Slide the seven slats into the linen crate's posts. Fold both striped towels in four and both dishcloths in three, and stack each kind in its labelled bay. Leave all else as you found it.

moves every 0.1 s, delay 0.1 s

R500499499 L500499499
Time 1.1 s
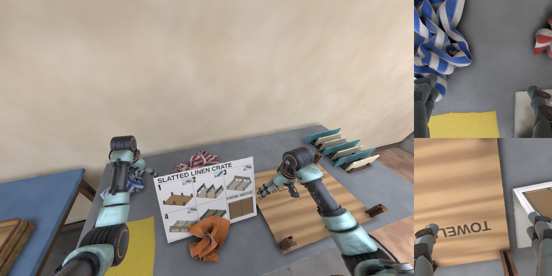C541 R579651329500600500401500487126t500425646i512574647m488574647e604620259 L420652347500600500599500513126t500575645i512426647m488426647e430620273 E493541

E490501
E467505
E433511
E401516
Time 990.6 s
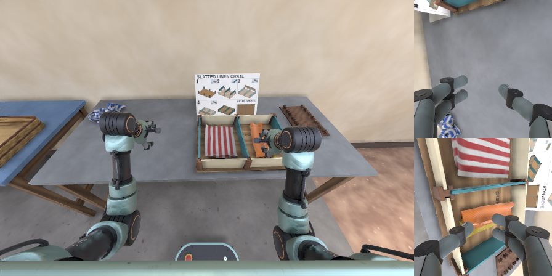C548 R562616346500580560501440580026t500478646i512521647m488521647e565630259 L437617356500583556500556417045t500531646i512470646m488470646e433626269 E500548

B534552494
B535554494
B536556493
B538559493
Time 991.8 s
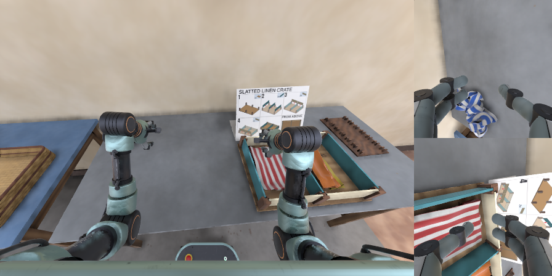C548 R562616346500580560501440580026t500478646i512521647m488521647e566630259 L437617356501583556500556417045t500531646i512470646m488470646e434626269 E500548

B538558493
B536554494
B533551494
B531548494
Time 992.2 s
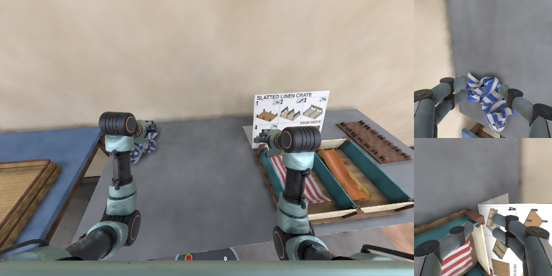C548 R562616346501580560501440580026t500478646i512521647m488521647e566630258 L437617356501583556500556417045t500531646i512470646m488470646e435626268 E500548

B528544495
B526540496
B524536496
B521531496
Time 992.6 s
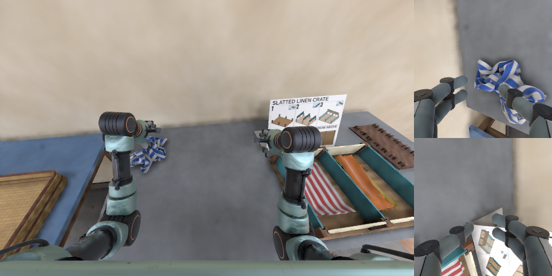C548 R562616346500580560501440580026t500478646i512521647m488521647e565630259 L437617356500583556500556417045t500531646i512470646m488470646e434626269 E500548

B517526497
B513521498
B510516498
B506510499
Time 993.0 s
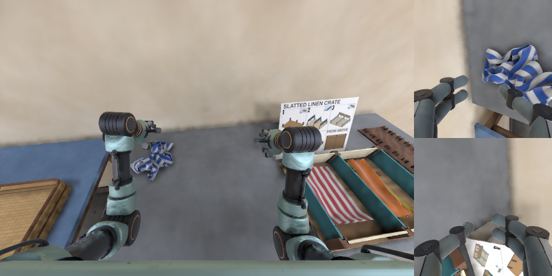C548 R562616346501580560501440580026t500478646i512521647m488521647e565630258 L437617356501583556500556417045t500531646i512470646m488470646e434626269 E500548

B503504499
hold
hold
hold
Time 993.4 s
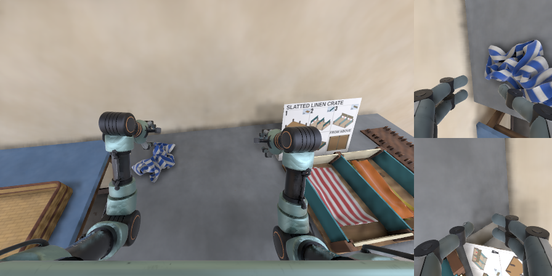C548 R562616346500580560501440580026t500478646i512521647m488521647e565630259 L437617356501583556500556417045t500531646i512470646m488470646e434626269 E500548

hold
hold
hold
L494503495498500500500
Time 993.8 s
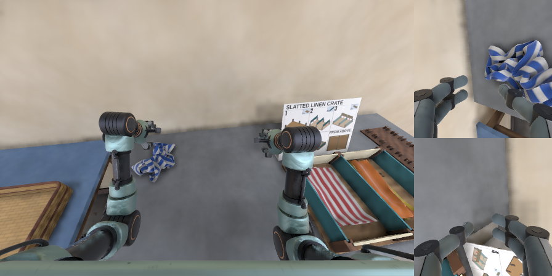C548 R562616346500580560501440580026t500478646i512521647m488521647e565630259 L437617356500583556500556417045t500531646i512470646m488470646e434626269 E500548

L487509491496500500500
L478516487494500500500
L471520483492500500500
L468521481490500500500
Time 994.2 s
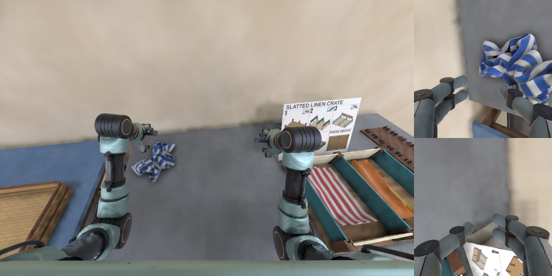C548 R562617346500580560501440580026t500478646i512521647m488521647e565630259 L432621353500586552500552414045t500531646i512470646m488470646e425626266 E500548

L468522481490500500500
L469522481490500500500
L470522481491500500500
L476517485493500500500
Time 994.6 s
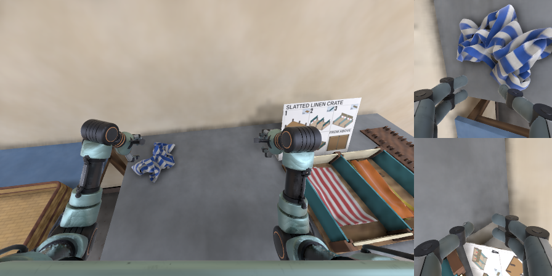C548 R562616346500580560501440580026t500478646i512521647m488521647e565630259 L419631345500592539500539408045t500531646i512470646m488470646e404621258 E500548

L482512489494500500500
L492505495
hold
L500499499
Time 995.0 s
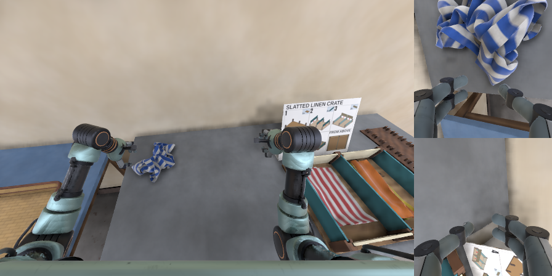C548 R562616346500580560501440580026t500478646i512521647m488521647e565630259 L411636341500595531500531405045t500531646i512470646m488470646e395616254 E500548

hold
hold
hold
L501502499499500500500t500503500i500497500m500497500
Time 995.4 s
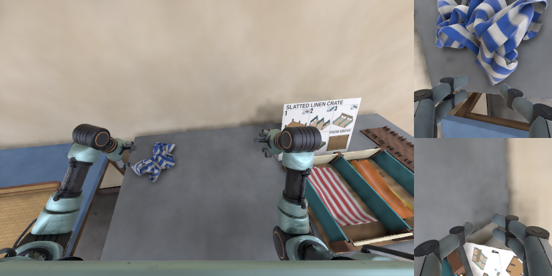C548 R562616346500580560501440580026t500478646i512521647m488521647e565630259 L411636341500595531500531405045t500531646i512470646m488470646e395616253 E500548

L502506499497500500500
L503510500495500500500
L504514500494500500500
L503516500493500501500
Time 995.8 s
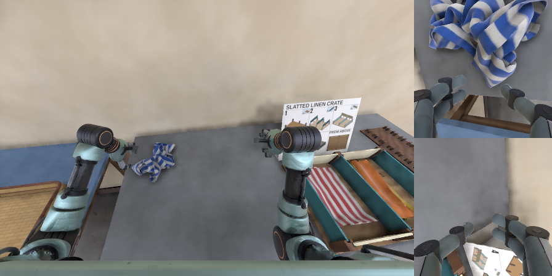C548 R562616346500580560501440580026t500478646i512521647m488521647e565630259 L412640341500597526500526403050t500534646i512467646m488468646e398618255 E500548

L502516500493500501500
L502516500493500500500
L501516499493500500500
L501517500493500500500
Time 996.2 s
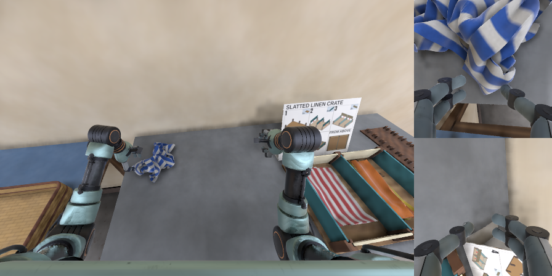C548 R562616346500580560501440580026t500478646i512521647m488521647e565630259 L412647341500599515500515401050t500534646i512467646m488467646e405621259 E500548

L501518500493500500500
L500518500494500501500
L500518500494500501500
L500515499496500500500
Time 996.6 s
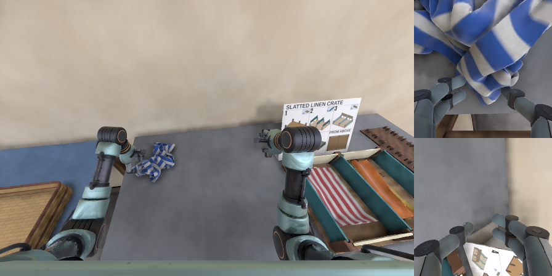C548 R562616346500580560501440580026t500478646i512521647m488521647e565630259 L413655341500600505500505400050t500534646i512467646m488467646e411623262 E500548

L500510499497500500500
L500505499
hold
hold
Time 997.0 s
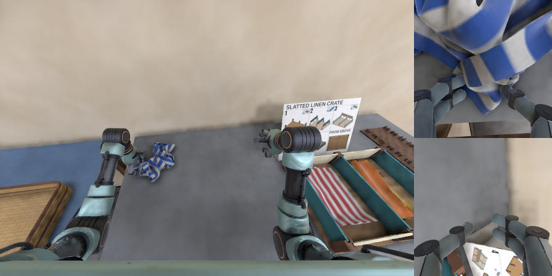C548 R562616346500580560501440580026t500478646i512521647m488521647e565630259 L413659341500600501500501400050t500534646i512467646m488467646e413623264 E500548

hold
Lt500496500i500504500m500504500
Lt500495500
Lt500495500i500505500m500504500
Lt500495500i500505500m500504500
Lt500495500m500504500
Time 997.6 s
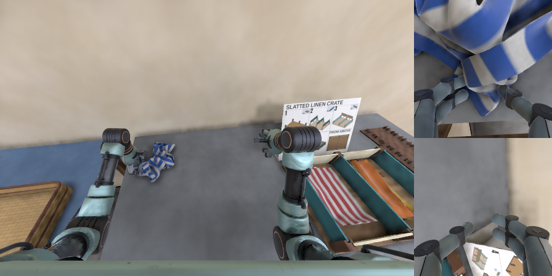C548 R562616346500580560501440580026t500478646i512521647m488521647e565630259 L413659341500600502500502400042t500530646i512471646m488471646e413623264 E500548

Lt500495500i500505500m500504500
Lt500495500i500504500m500504500
Lt500495500i500504500m500504500
Lt500495500i500504500m500504500
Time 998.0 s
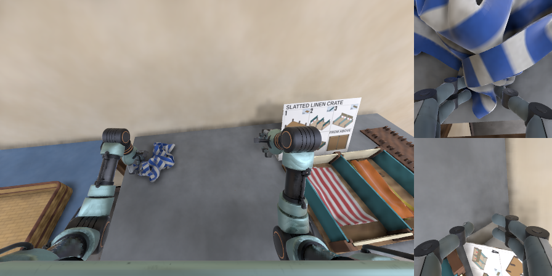C548 R562616346500580560501440580026t500478646i512521647m488521647e565630259 L413659341500600502500502400031t500524646i512476646m488476646e413623264 E500548

Lt500495500i500504500m500504500
Lt500495500i500504500m500504500
Lt500495499i500504500m500504500
L500500499t500494499i500504500m500504500
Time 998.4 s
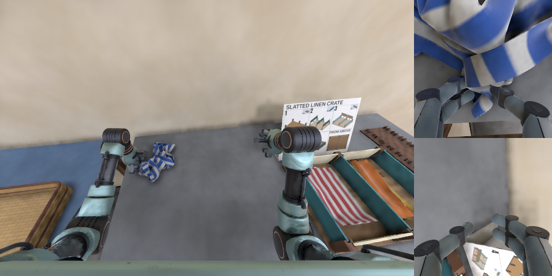C548 R562616346500580560501440580026t500478646i512521647m488521647e565630259 L413659341500600502500502400021t500518646i512480646m488480646e413623264 E500548

Lt500495500i500504500m500504500
Lt500496500i500504500m500504500
Lt500496500i500504500m500504500
Lt500495500i500505500m500504500
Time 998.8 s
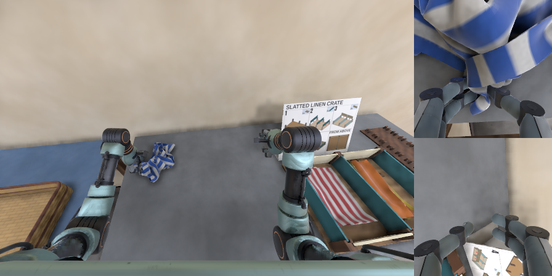C548 R562616346500580560501440580026t500478646i512521647m488521647e565630259 L413659341500600502500502400013t500513645i512483646m488484646e413623264 E500548

Lt500495500i500505500m500504500
Lt500495500i500505500m500505500
Lt500494500i500506500m500505500
Lt500494500i500506500m500505500
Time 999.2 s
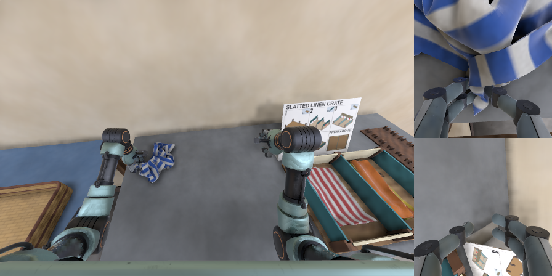C548 R562616346500580560501440580026t500478646i512521647m488521647e565630259 L413658341500600502500502400005t500509646i512487647m488488647e413623264 E500548

Lt500498499i500507499m500506499
Li500502499m500507500
Lm500507499
Lm500507499
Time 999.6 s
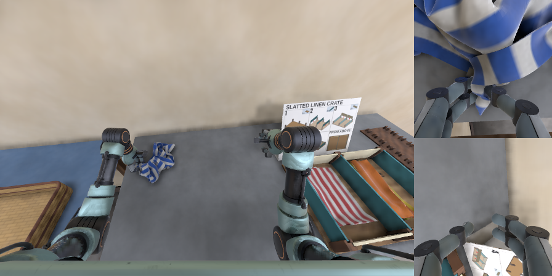C548 R562617346500580560501440580026t500478646i512521647m488521647e565630259 L413658341500600502500502400003t500510647i512488648m488492648e413623264 E500548

Lt500496499i500503499m500503499
Lt500486494i500511496m500511495
Lt500475486i500520491m500519490
Lt500469480i500526487m500525486
Li500525487
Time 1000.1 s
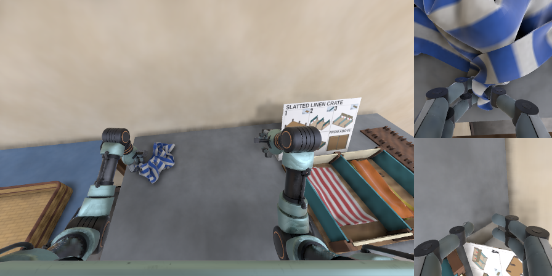C548 R562616346500580560501440580026t500478646i512521647m488521647e565630259 L412658341499600502500502400000t500508646i512489647m488494647e413623264 E500548

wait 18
L500496499501500500500
L500491499503500499500
L500484499506500499500i500523488
L500479498508499500500
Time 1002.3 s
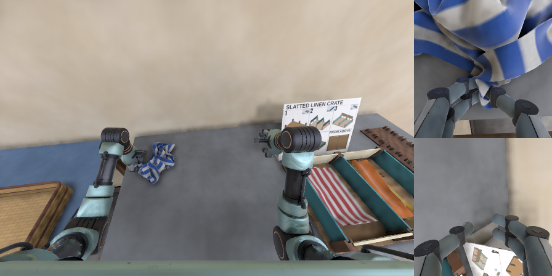C548 R562617346500580560501440580026t500478646i512521647m488521647e565630259 L412656341500600504500504400000t500508646i512492646m488495647e412623263 E500548

L501475498508499500500
L502474499508500500500
L504475499508500500500
L506477499507500500500
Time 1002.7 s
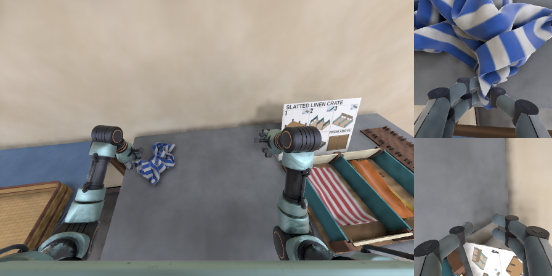C548 R562616346500580560501440580026t500478646i512521647m488521647e565630259 L413647341500599515501515401000t500508646i512492646m488495647e407622260 E500548

L505482499505500500500
L504487499504500500500
L502493499
hold
